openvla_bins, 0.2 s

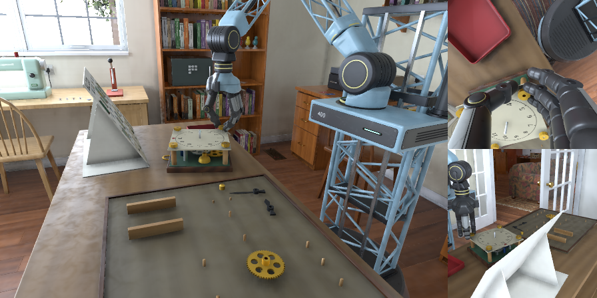R -3 -94 1016, -1 93 37, 94 14 -32, 8, tips 0 -20 176, 30 18 178, 0 11 176, -30 22 178. Base. Camera 396, 2 -93 -38

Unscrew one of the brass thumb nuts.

128 128 128 128 128 128 0 128 128 128 128 128 128 128 131 129 128 126 127 128 128 128
